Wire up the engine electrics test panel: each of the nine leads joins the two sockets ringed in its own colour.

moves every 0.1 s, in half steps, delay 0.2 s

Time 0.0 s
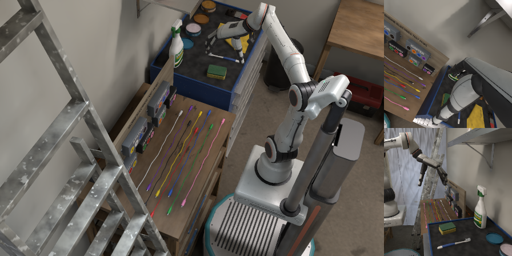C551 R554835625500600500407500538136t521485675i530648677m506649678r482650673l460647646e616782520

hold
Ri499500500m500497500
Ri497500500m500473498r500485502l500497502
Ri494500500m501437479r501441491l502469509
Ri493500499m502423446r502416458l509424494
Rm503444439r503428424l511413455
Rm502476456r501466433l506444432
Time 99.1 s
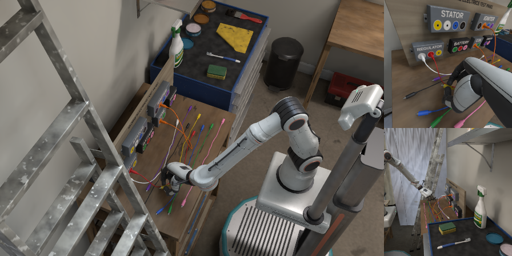C551 R493917501461590484473505596000t525556654i526583655m509564589r486561579l469560572e603790505

R481488533481542491500i501490496
R479490534481542493500
R477490534480542498500
R473490534481540500500
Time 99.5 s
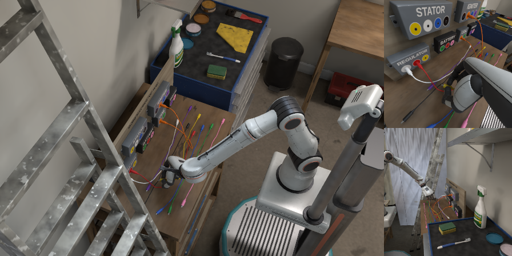C551 R489914507461590484505520598000t525556654i526582656m509564589r486561579l469560572e598793507

R463492537485534500500
R454496535488526502500
R456500528492514502500
R464500519
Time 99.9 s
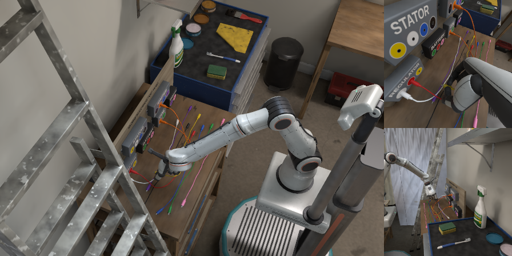C551 R481913514456589484532532589000t525556654i526582656m509564589r486561579l469560572e590797509

R479500513
R492498507t500509496i501492496
R499496503t500508497i501493497
Rt500504498i501497498m500500499
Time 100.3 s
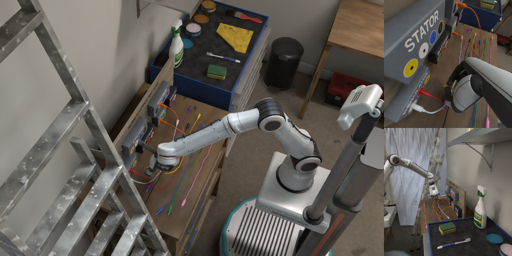C551 R474913518455588483535534587000t525556654i526582656m509564589r486561579l469560572e586799510

hold
R503498501500502500500
Ri500496498
hold
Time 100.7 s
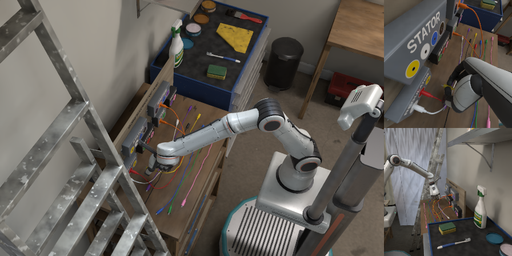C551 R474913518455588484535534587000t525556654i526583656m509564588r486561579l469560572e586800510

hold
hold
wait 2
R481496506499504503500
R462494512499508504500
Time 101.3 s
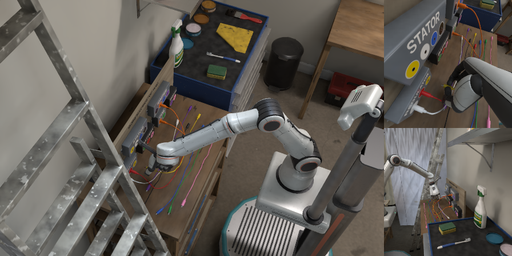C551 R474913518455588484536534587000t525556654i526583656m509564588r486561579l469560572e586800510

R460496514499506503500
R471496513t500506498i501495498m500500501
R476496512t500507497i501493497
R481496508501500502500t500506498i501494498
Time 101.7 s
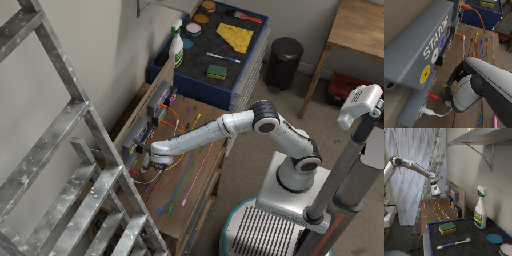C551 R467913520453587485539535585000t525556654i526583656m509564588r486561579l469560572e581804511

R487498506t501504498i501495498
R491496505
R495498506
hold
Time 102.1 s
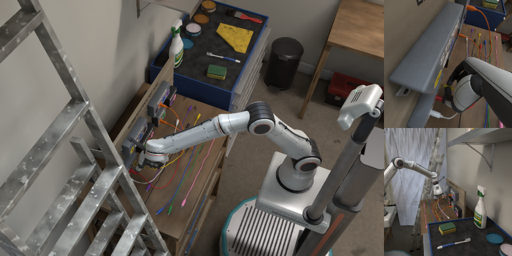C551 R462912522453587485539535585000t525556655i526583656m509564589r486561579l469560572e578806511

Rt501506497i501494497
Rt501508496i501493496
Rt502511494i502490494r499500501l501500501
R501496504t504519489i504482490m500499502l501499502
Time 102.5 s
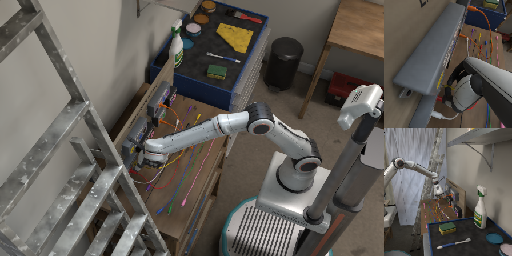C551 R462912522453587485539535585000t524556654i526583656m509564589r486561579l469560572e578806511

R501492504t505527483i506474484m500499501
R499492504t505527483i505474483l501500500
Rt505528483i503473483m500500499r500501499l500500499
R501500504i506473483
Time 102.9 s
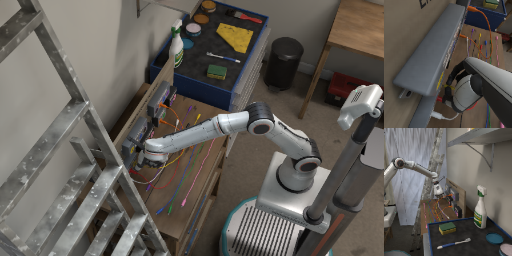C551 R462912522453587485539535585000t523557654i526582656m509563590r485561581l469559573e578806511

R499506504m500501499
R499506504
R499504504
R499500504500504500500
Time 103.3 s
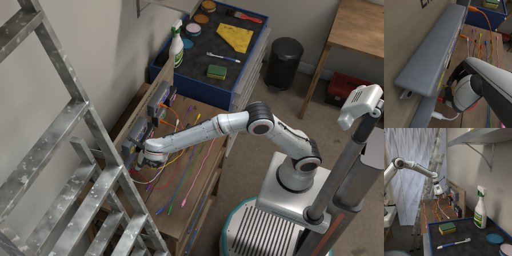C551 R462913522453587485538535585000t523557654i526582657m509564589r485561580l468559572e578806511

R497498503497506499500
R497496503497506499500
R495494504499504498500
R487494506499504498500
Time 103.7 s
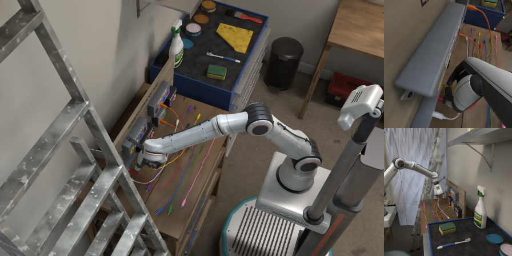C551 R461913522453587486542536583000t523557654i526582657m509564589r485561580l468559572e577807511

R482496510
R486496510
hold
Rt509527483r500500499l501501500
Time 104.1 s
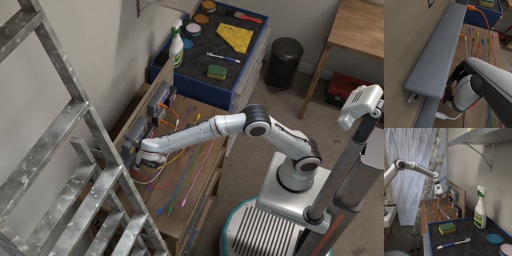C551 R460913523454588487544535583000t521557654i526582657m509564589r485561580l468559572e575809511

hold
R492494509500498500500
R492494509500494500500
R492492509500492500500
R493490511
hold
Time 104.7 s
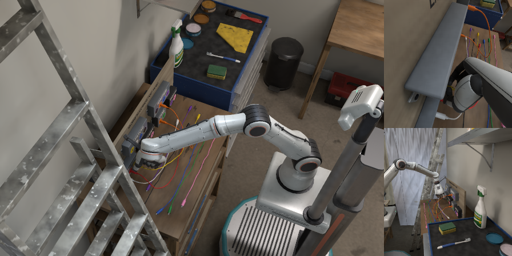C551 R460913523454588486542535584000t522557654i526582657m509564589r486561579l469560572e575809511

R492494509501498502500
R491496511t507527482
R492498509
R494500508
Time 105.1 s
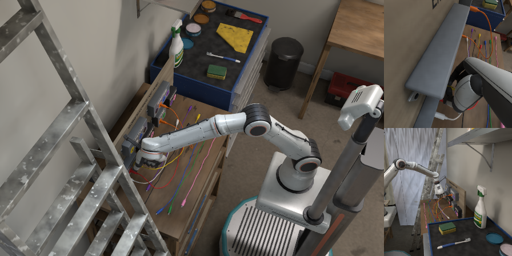C551 R460912523455588485540535584000t522557654i526582657m509564589r486561579l469560572e575809511

R495498506
R494496506
hold
R494494508
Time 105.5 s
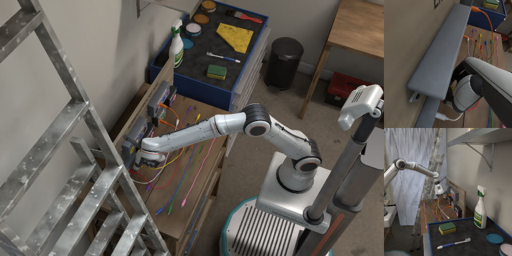C551 R460913523454588485540535584000t521557654i526582657m509564589r486561579l469560572e575809511

hold
hold
R499496504t504515492i503486492
R501496504t500499500i500499500
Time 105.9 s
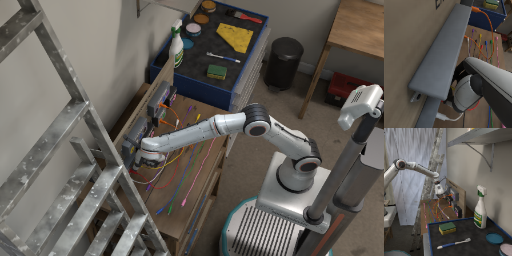C551 R459913523455588485540535584000t521557654i526582657m509564589r486561579l469560572e575809511

R505496503i500501500
R507494502t500498500i500502500
R513490500t500498500i500503500
R523482499t500497500i499503500
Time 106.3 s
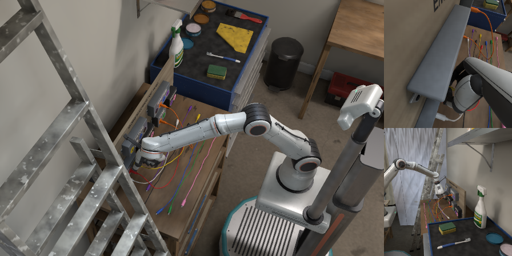C551 R460912523454588485540535585000t521555655i526583657m509564589r486561579l469560572e576808511

R538476494t501492500i499504500m500498506r500497504l501498504
R554472492t502495500i500500499m500499508r500496505l500498504
R570466497499504498500t503494500i500502500m500499508r500497509l501497508
R580456509501508497500i500501500m500500509r500499506l500499505
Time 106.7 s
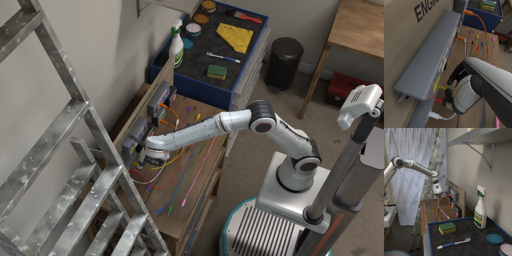C551 R467908522454587485540535585005t522549655i525587657m509563594r486558583l469558575e583802511

R584440535503514497500t501495500i499503500l500500505
R582428562503520497500t501498500i500501500m500499505r500500503l500500502
R581424580505524496500t500496500i499503500m499500503r500500503l501500502
R581428586505526494500t500498500i500501500r500500503l501500502
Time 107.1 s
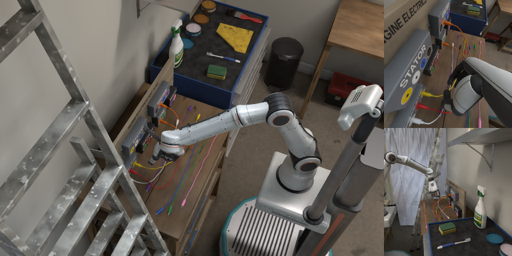C551 R484896529453588491548534581010t524545654i525589657m509562603r486557589l469557581e598792514

R582432590506528494500t500497500i500503500r500500503l501500502
R580442595507530496500m500500501
R579454601509532495500l501499501
R579466607508532493500r500500501
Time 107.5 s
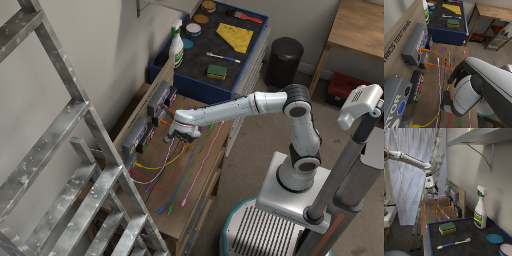C551 R501882548454589503564530571014t524542654i525592657m509562605r486557593l470557584e611786518

R576482610508534493500l500499501
R573500614509536495500
R567520615511538495500
R561538615511536495500
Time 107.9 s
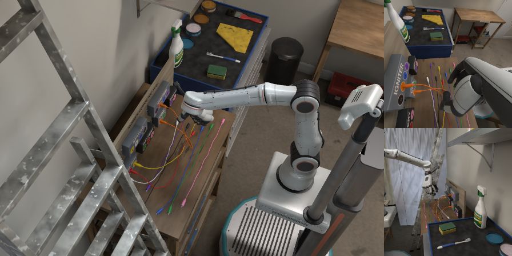C551 R518878572460590518580525555015t524541654i525592657m509562605r486557594l469555585e617785521

R551560610508534493500
R541576598509532495500
R528602571507524496500
R519620540505514496500
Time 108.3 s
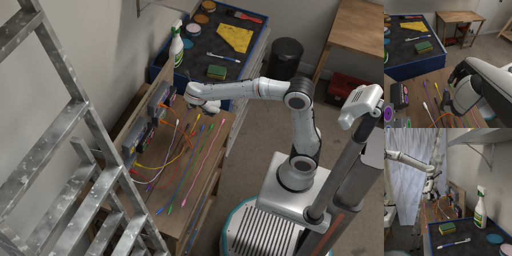C551 R529890596469590532592520535015t524541654i525592657m509562605r486557594l469555585e609787528

R510618518
R506600505
R504572499
R502548499
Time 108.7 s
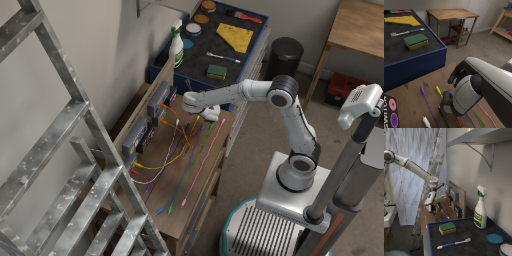C551 R532914602473589536594517530015t524541654i525592657m509562605r486557594l469555585e598794534

R502522499
hold
R504500499
hold
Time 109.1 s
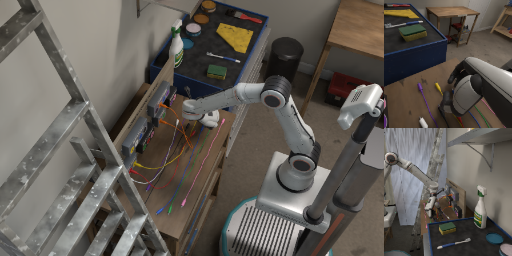C551 R532920602472589536594517530015t524541654i525592657m509562605r486557594l469555585e594796535

hold
hold
R498512520
R495526537
R493538546
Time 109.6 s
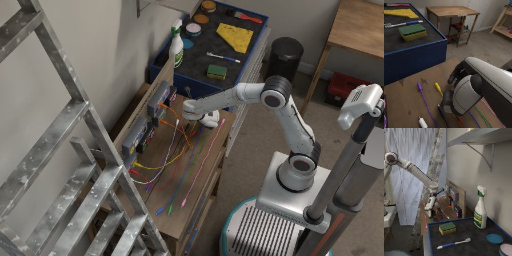C551 R532922603472589536594517530015t524541654i525592657m509562605r486557594l469555585e594796536

R495542544
R496538528
R499528511
R501514502
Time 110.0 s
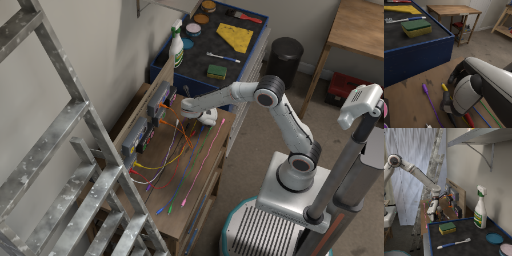C551 R530930612473590535594517529015t524541654i525592657m509562605r486557594l469555585e588802542

Rt500505500i500497501
Ri499498502
hold
Rt500503500i499498503
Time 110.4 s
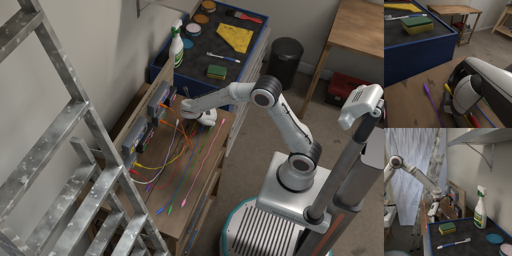C551 R530931612473589536594516529011t524543654i526589654m509562605r486557594l469555585e587803542

hold
Rt500502500
Rt500503500i500498502
Rt500503500i500498502
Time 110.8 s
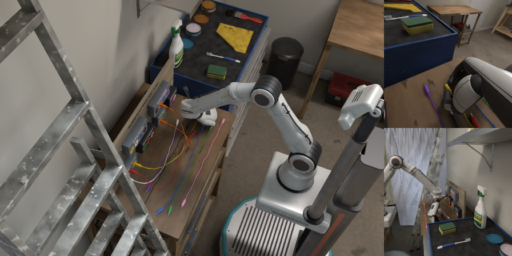C551 R530931612473589536594516529006t524547655i525586655m509562605r486557594l469555585e587803542

Rt500504500i500498502
Rt500499500i499503502
Rt501503498i500499500m500500499r500500498l501500499
Rt501507496i501495498m500499495r500500496l501501496
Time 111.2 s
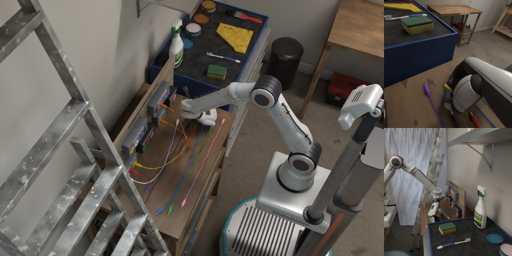C551 R530931612473589536594516530001t525550655i526583655m509562605r486557594l469555585e587803542

Rt501511495i501492497r500500496
Rt501508496m500500495r500500496l501501496
Rt501508497i501493498m500500495r500500496l501501496
Rr500500496
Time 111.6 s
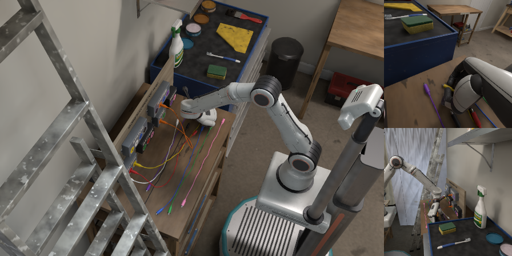C551 R530932612473589536594516530000t525554652i527581653m509561601r486557590l470556581e587803542

Ri501492498m500500496r500501496l500501497
Rm500500496r500501496l500501497
Ri501491497m500500496r500501496l500501497
R501494491t501509497m500500496r500501496l500501497
